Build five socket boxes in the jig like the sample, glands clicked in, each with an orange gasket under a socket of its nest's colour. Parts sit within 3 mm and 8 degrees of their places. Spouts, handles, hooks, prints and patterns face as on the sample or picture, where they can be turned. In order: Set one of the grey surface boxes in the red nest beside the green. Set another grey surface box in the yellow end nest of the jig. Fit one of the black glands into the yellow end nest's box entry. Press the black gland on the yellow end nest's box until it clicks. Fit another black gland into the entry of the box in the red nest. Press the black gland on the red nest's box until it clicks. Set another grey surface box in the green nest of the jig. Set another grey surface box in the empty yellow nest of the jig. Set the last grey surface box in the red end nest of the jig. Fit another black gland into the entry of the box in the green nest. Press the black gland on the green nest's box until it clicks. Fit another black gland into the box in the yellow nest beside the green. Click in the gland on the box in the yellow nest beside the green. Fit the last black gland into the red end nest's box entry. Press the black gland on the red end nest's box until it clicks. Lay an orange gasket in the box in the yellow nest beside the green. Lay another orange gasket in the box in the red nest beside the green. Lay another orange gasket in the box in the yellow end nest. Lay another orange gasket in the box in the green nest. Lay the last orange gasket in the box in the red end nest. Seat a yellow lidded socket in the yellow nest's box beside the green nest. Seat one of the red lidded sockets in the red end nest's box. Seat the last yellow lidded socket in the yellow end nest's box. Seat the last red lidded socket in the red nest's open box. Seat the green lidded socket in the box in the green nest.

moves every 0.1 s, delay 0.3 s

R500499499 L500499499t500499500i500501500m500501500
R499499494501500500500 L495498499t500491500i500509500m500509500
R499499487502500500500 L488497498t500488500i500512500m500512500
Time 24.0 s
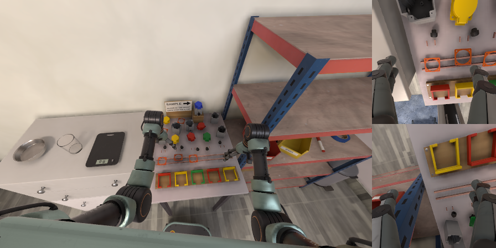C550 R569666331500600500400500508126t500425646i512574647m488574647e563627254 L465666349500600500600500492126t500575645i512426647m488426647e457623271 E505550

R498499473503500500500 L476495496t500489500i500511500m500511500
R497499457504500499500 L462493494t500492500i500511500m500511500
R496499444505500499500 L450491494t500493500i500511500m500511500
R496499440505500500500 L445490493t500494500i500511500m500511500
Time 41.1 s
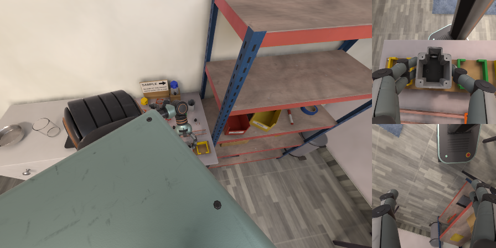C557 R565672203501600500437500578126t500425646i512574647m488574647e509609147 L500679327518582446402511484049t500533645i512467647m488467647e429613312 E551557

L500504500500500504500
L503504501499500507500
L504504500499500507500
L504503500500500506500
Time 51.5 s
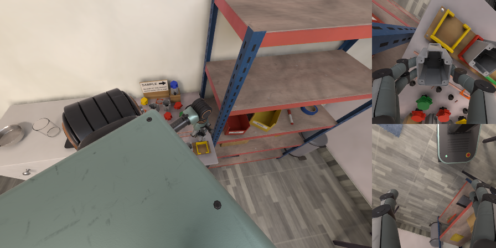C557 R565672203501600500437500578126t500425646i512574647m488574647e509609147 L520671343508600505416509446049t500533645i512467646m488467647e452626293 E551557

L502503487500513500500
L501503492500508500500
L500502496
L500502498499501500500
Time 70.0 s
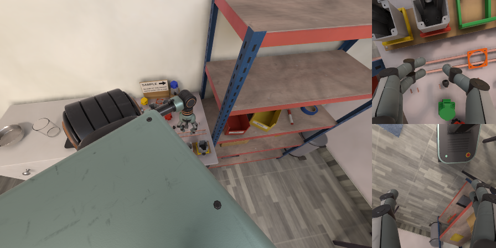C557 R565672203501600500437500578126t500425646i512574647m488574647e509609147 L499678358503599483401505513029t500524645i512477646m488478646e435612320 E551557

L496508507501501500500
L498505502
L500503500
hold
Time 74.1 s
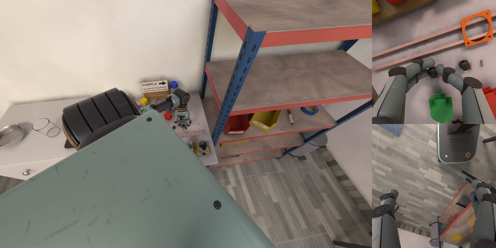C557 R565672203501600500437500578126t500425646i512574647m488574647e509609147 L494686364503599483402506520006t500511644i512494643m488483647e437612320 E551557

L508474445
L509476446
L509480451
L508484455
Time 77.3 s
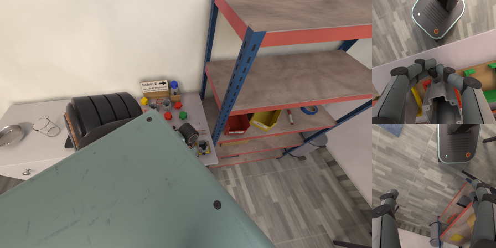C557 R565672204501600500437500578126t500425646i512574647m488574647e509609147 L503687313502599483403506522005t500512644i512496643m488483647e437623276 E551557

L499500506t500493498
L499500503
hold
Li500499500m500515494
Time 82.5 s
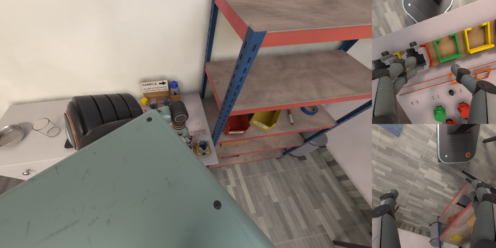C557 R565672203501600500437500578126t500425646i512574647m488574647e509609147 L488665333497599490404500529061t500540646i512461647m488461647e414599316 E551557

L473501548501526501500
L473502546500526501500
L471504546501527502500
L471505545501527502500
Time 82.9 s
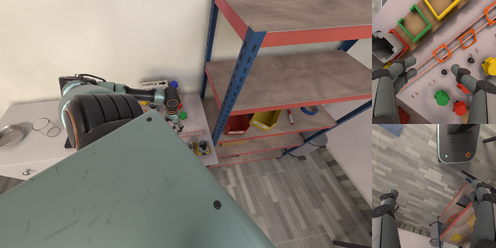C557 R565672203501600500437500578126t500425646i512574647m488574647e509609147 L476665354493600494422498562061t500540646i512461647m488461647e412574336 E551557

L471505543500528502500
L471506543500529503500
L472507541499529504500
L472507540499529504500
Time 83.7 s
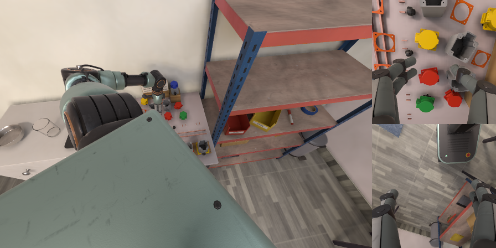C557 R565672203501600500437500578126t500425646i512574647m488574647e509609147 L451671393484599502495497600061t500540646i512461647m488461647e416578337 E551557

L492505512500511502500
L495503507500507502500
L497502503
L499501501501502500500
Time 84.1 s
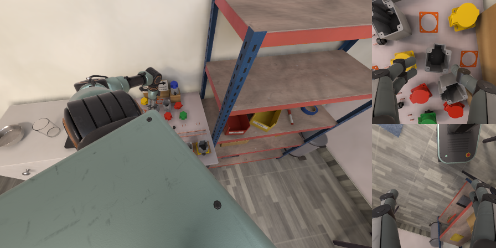C557 R565672203501600500437500578126t500425646i512574647m488574647e509609147 L444674403481598504522500598061t500540646i512461647m488461647e421586336 E551557

L500501500501501500500
hold
hold
hold
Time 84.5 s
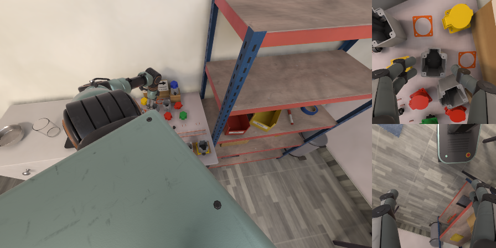C557 R565672203501600500437500578126t500425646i512574647m488574647e509609147 L442675405480598505526500597061t500540646i512461647m488461647e422588336 E551557

hold
hold
L501498498
L501497498
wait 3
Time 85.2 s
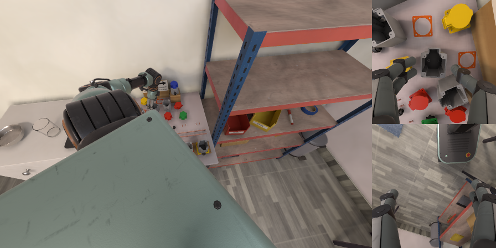C557 R565672203501600500437500578126t500425646i512574647m488574647e509609147 L443675405480598505526500597061t500540646i512461647m488461647e422587336 E551557

L500508499
L500516499500499500500
L501518499
L501517499500500500500
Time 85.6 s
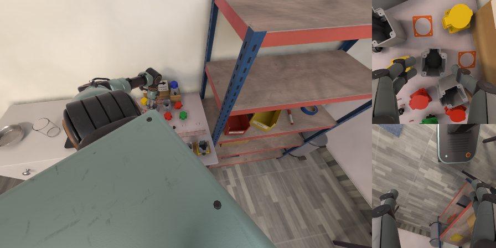C557 R565672203501600500437500578126t500425646i512574647m488574647e509609147 L443677405480598505526500597061t500540646i512461647m488461647e422589335 E551557

L500511499
L500505498
hold
hold
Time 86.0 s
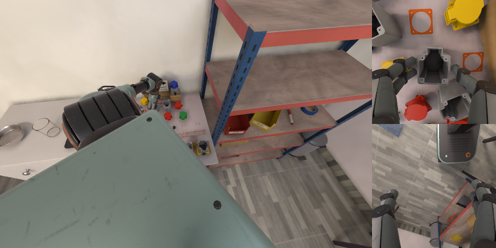C557 R565672203501600500437500578126t500425646i512574647m488574647e509609147 L443684404480598505525500597061t500540646i512461647m488461647e427595334 E551557

hold
Lt500492500i500508500m500508500
Lt500498500i500501500m500501500
Lt500494499i500505499m500505499
Lt500494500i500505500m500505500
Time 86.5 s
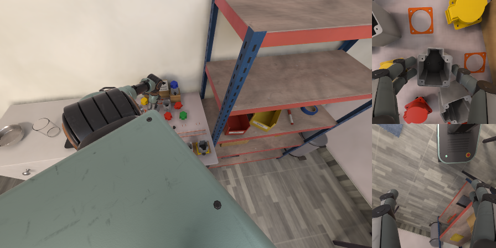C557 R565672203501600500437500578126t500425646i512574647m488574647e509609147 L443685404480598505525500597061t500539646i512461647m488461647e427595334 E551557

Lt500495500m500505500
Lt500499500i500501500m500501500
Lt500494498i500504499m500505499
Lt500488497i500508498m500508498
Lt500486496i500510498m500510498
Lt500487497m500510498
L501494499t500486497i500511498m500511498
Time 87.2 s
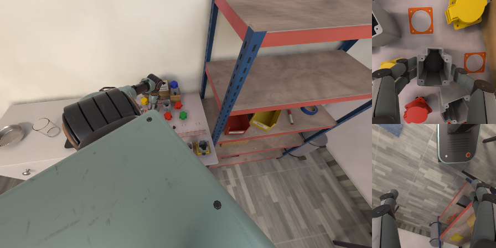C557 R565672203501600500437500578126t500425646i512574647m488574647e509609147 L443684404480598505525500597050t500534646i512466646m488466647e427595334 E551557

L501487499
L501480497501497500500
L503476492501494500500
L507476483500488500500
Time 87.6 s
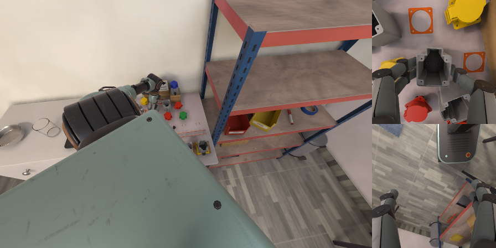C557 R565672203501600500437500578126t500425646i512574647m488574647e509609147 L443682404480598505525500597049t500533645i512467646m488467647e426594334 E551557

L513479472501481500500
L518483462501474500500
L520488456501470499500
L521492452501467500500
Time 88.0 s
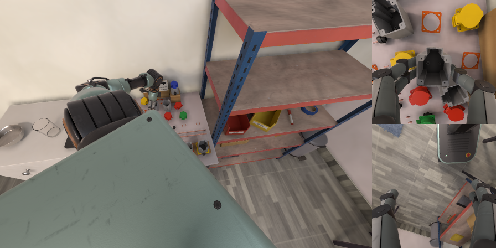C557 R565672203501600500437500578126t500425646i512574647m488574647e509609147 L446673397479598503507498600049t500533645i512467646m488467647e418583335 E551557

L522495451501466500500
L522496453502466500500
L523498452501466501500
L522499451501465501500
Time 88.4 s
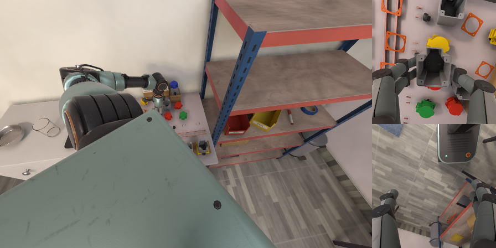C557 R565672203501600500437500578126t500425646i512574647m488574647e509609147 L455669378479598495461496592048t500532645i512467646m488467647e414572337 E551557

L522500452501465501500
L522500452501466501500
L523500451501466501500
L522501451500466502500
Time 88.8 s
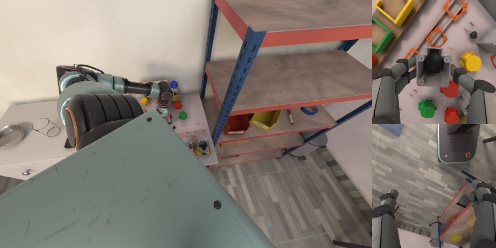C557 R565672203501600500437500578126t500425646i512574647m488574647e509609147 L465669357482598488420493560048t500532645i512467646m488467647e412575334 E551557

L521502454500467502500
L519503459500471501500
L515503467500477501500
L510503477499483501500
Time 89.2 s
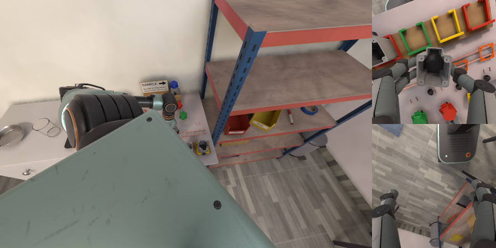C557 R565672203501600500437500578126t500425646i512574647m488574647e509609147 L475670336488597481401490514048t500532645i512467646m488467647e410588323 E551557

L507503485499489501500
L504503492500494500500
L502503496
L501502498
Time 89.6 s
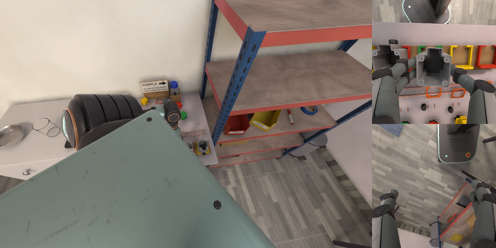C557 R565672204501600500437500578126t500425646i512574647m488574647e509609147 L480672325492597478401489487048t500532645i512467646m488467647e411598313 E551557

hold
hold
hold
hold
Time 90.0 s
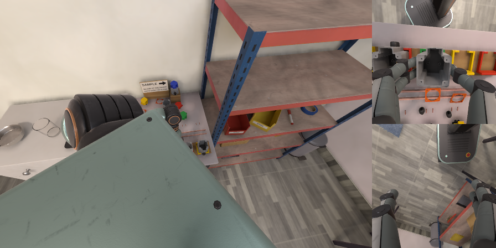C557 R565672203501600500437500578126t500425646i512574647m488574647e509609147 L480673324493597478402489485048t500532645i512467646m488467647e411599311 E551557

hold
hold
L500500500
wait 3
L500504499500499500500
L499509499
L500510501
L500510501
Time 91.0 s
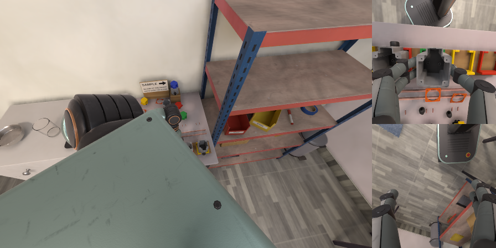C557 R565672203501600500437500578126t500425646i512574647m488574647e509609147 L480674324493597478402489485048t500532645i512467646m488467647e412600310 E551557

L500509501
L500506502
L502503502500500499500
L502503501500500498500
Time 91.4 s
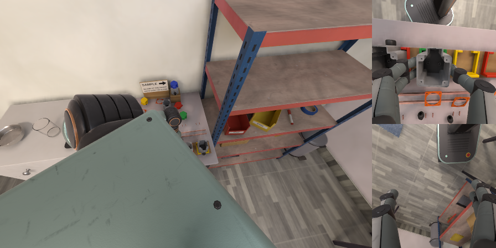C557 R565672203501600500437500578126t500425646i512574647m488574647e509609147 L480678325493597478402489484048t500532645i512467646m488467647e413604307 E551557

L500504500501500496500
L498504499502500494500
L496504499502500493500
L496503499501500494500
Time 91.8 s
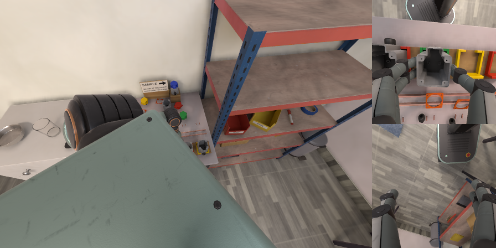C557 R565672204501600500437500578126t500425646i512574647m488574647e509609147 L480680325496597478402492484048t500533645i512467646m488467647e413603307 E551557

hold
L500500500500500499500
L500500500
hold
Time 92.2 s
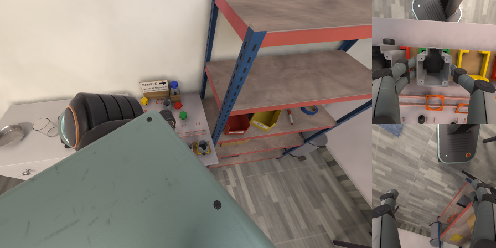C557 R565672203501600500437500578126t500425646i512574647m488574647e509609147 L479682325504598479401501484048t500533645i512467646m488467647e408597309 E551557

Lt500490498i500508499m500508499
Lt500497500i500503500m500503500
Lt500501500i500499500m500499500
Lt500502500i500498500m500498500
Lt500503500i500497500m500497500
Lt500504500i500496500m500496500
Lt500505500i500496500m500496500
Li500498500
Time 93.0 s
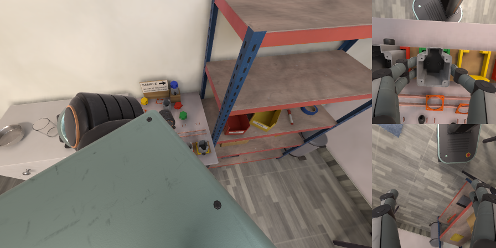C557 R565672203501600500437500578126t500425646i512574647m488574647e509609147 L479682325504598479401501484053t500535645i512465646m488465647e408596309 E551557

Li500499500m500499500
hold
L500498499
L500492499
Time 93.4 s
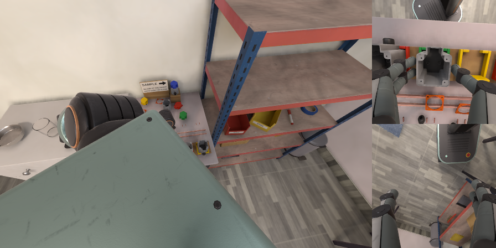C557 R565672203501600500437500578126t500425646i512574647m488574647e509609147 L479682325504598479401501484061t500540645i512462646m488461647e408596309 E551557

L500486500
L500482501
L500480502
L499485509
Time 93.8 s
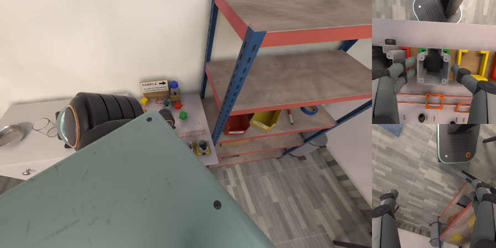C557 R565672203501600500437500578126t500425646i512574647m488574647e509609147 L479679325504598480401501484061t500540645i512462646m488461647e407593313 E551557

L498492519501499500500
L495495535503499501500
L492497548503499501500
L491498555503499501500
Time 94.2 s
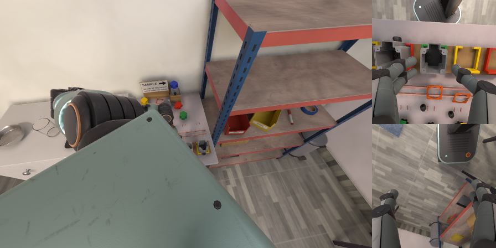C557 R565672203501600500437500578126t500425646i512574647m488574647e509609147 L478673329504598480401501484061t500540645i512462646m488461647e407580325 E551557

L491499557504498501500
L491499557505498501500
L491499555505499501500
L490500557505499501500
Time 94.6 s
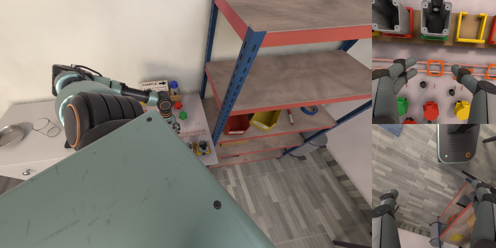C557 R565672203501600500437500578126t500425646i512574647m488574647e509609147 L474672352503599485402500482061t500540645i512462646m488461647e411571335 E551557

L490500556504499501500
L491501558505499501500
L491502557505498501500
L491502555505498501500
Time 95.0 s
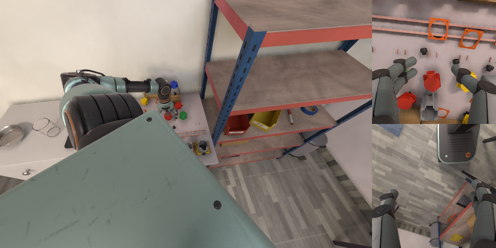C557 R565672203501600500437500578126t500425646i512574647m488574647e509609147 L470672378502600491402500480061t500540645i512462646m488461647e415581335 E551557

L492503551505499502500
L494503540
L496503529503499501500
L497503518
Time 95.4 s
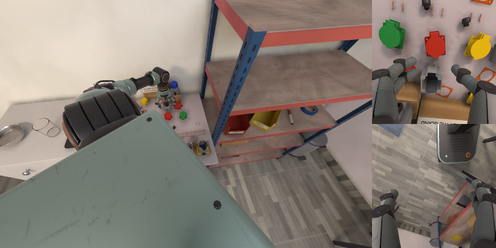C557 R565672203501600500437500578126t500425646i512574647m488574647e509609147 L466673402501600497403500478061t500540645i512462646m488461647e429593337 E551557

L498502510502500501500
L499501504
L500501501
hold
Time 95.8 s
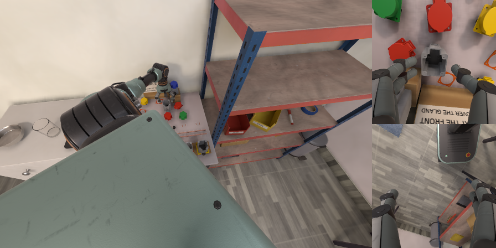C557 R565672203501600500437500578126t500425646i512574647m488574647e509609147 L464675412500600499403500477061t500540645i512462646m488461647e438595340 E551557

hold
hold
hold
hold
L499498499
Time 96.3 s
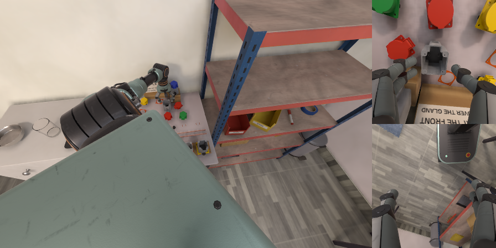C557 R565672203501600500437500578126t500425646i512574647m488574647e509609147 L464676412500600500403500477061t500540645i512462646m488461647e439596340 E551557

hold
L500498498
L500498498
hold
L500500499
L500507499
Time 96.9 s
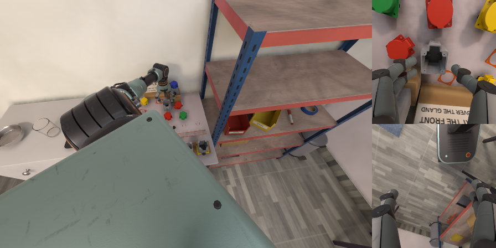C557 R565672203501600500437500578126t500425646i512574647m488574647e509609147 L464676412500600500403500477061t500540645i512462646m488461647e439596340 E551557

L501514498
L501516498
L501515499
L500510499
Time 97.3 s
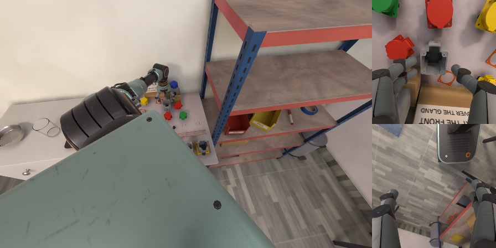C557 R565672203501600500437500578126t500425646i512574647m488574647e509609147 L464678413500600500403500477061t500540645i512462646m488461647e441597340 E551557

L500505499
hold
hold
hold
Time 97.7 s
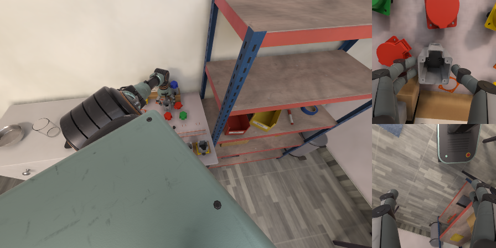C557 R565672203501600500437500578126t500425646i512574647m488574647e509609147 L464684412500600500403500477061t500540645i512462646m488461647e445599340 E551557

Lt500492500i500508500m500508500
Lt500498500i500502500m500502500
Lt500493499i500505499m500505499
Lt500495500i500505500m500505500
hold
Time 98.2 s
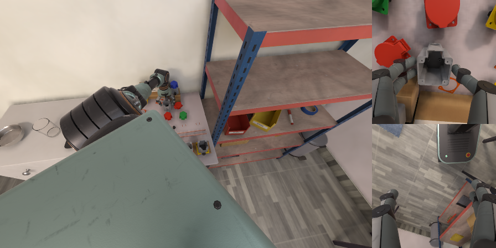C557 R565672203501600500437500578126t500425646i512574647m488574647e509609147 L464684413500600500403500477055t500537646i512465647m488464647e445599340 E551557

Lt500498500i500501500m500502500
Lt500493498i500505499m500505499
L500499498t500487497i500508498m500509498
L500495498t500486497i500510498m500510498
L500487498t500486497i500511498m500511498
L501480496
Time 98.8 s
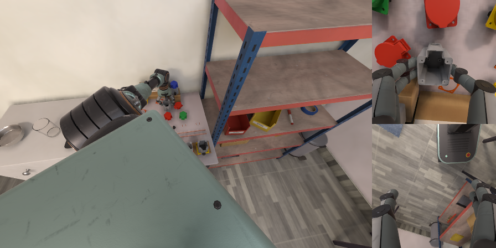C557 R565672203501600500437500578126t500425646i512574647m488574647e509609147 L464684412500600500403500477049t500534645i512467646m488467647e445599340 E551557

L503476491
L506476486
L509480481
L514484476
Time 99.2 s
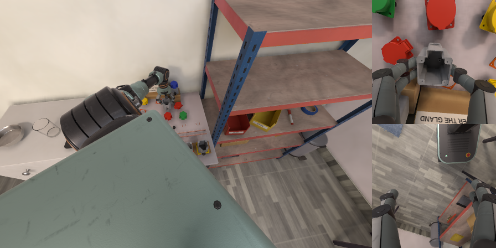C557 R565672203501600500437500578126t500425646i512574647m488574647e509609147 L464677411500600500403500477049t500533645i512467646m488467647e438596339 E551557

L519488470
L523493466
L527497461
L530500457
